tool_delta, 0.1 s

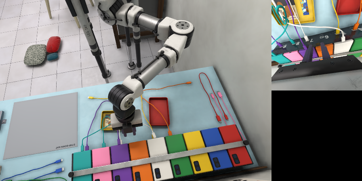R -56 657 128, 4 95 -30, 99 1 15, 27. Base. Camera 795, -4 90 44, 100 5 0

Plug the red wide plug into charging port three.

R503558499499500500500 B500500500
